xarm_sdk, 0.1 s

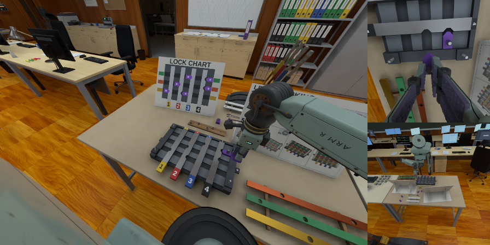R 551 -40 109, 0 -1 -100, 100 -6 0, 9. Base. Camera 230 36 514, 65 32 -68, 44 -90 0
arm.set_servo_cartesian([550.7, -39.6, 108.6, 179.9, 0.5, 86.7])
arm.set_gripper_position(64)
base.move(0.0, 0.0, 0.0)

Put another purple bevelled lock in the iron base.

arm.set_servo_cartesian([548.2, -7.4, 85.6, 179.8, 0.1, 87.3])
arm.set_gripper_position(1)
